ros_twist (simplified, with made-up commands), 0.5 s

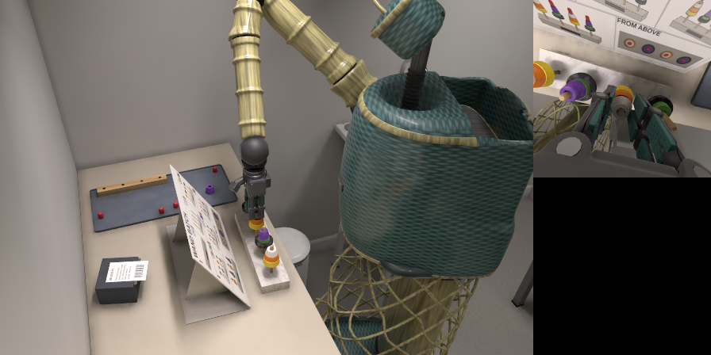R 450 -73 1030, 0 1 -100, 26 -97 -1, 32. Base. Camera 453 1080 2058, -3 -79 -61, -100 3 1

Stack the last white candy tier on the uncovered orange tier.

twist: {linear: {x: 0.001, y: 0.000, z: -0.017}, angular: {x: 0.00, y: 0.00, z: 0.00}}
gripper: {position: 0.022}
cmd_vel: {linear: {x: 0.000, y: 0.000}, angular: {z: 0.000}}
